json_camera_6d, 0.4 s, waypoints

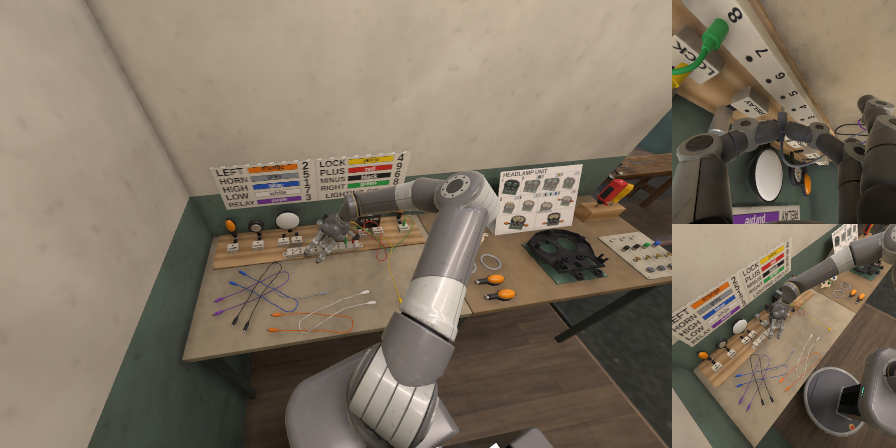R -54 68 1069, -45 48 75, -40 64 -65, 4, tips 0 -16 159, 30 94 177, 0 11 161, -30 93 177. Base. Camera 890, 0 -71 -71
{"arm": {"position": [-0.054, 0.068, 1.069], "rotation": [0.799, 0.594, 0.094, -0.403, 0.644, -0.650], "gripper": 0.004, "thumb": [0.000, -0.016, 0.159], "index": [0.030, 0.094, 0.177], "middle": [0.000, 0.011, 0.161], "ring": [-0.030, 0.093, 0.177]}, "base": [0.000, 0.000, 0.000]}

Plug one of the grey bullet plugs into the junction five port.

{"arm": {"position": [-0.054, 0.074, 1.075], "rotation": [0.757, 0.636, 0.151, -0.408, 0.640, -0.651], "gripper": 0.000, "thumb": [0.000, -0.007, 0.154], "index": [0.030, 0.095, 0.176], "middle": [0.000, -0.003, 0.153], "ring": [-0.030, 0.094, 0.177]}, "base": [0.000, 0.000, 0.000]}
